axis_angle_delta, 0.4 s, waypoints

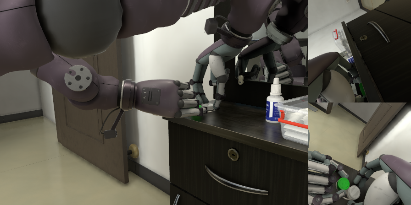R 701 -430 646, -2 4 -100, 51 86 3, 37, tips 15 15 140, 23 68 140, 6 68 141, -9 32 70, -22 32 63. L 671 -408 634, 94 -26 -21, 26 96 -2, 12, tips 15 -22 139, 15 -61 141, 7 -38 65, -9 -36 57, -23 -36 52. Camera 92 -680 789, 81 54 -21, 55 -84 -4

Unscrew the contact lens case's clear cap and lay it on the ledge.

right position: 0.0 0.0 -0.6; rotation: 0.26 -0.15 -0.95 0.2; gripper: 3.7; thumb: 0.0 0.0 -0.1; index: 0.0 0.0 0.0; middle: 0.0 0.0 -0.1; ring: 0.0 0.0 -0.1; little: 0.1 0.0 -0.1
left position: 0.0 0.0 0.0; gripper: 0.0; thumb: 0.1 -1.6 -0.4; index: 0.1 1.5 -0.5; middle: 0.0 0.0 0.0; ring: 0.0 0.0 0.0; little: 0.0 0.0 0.0
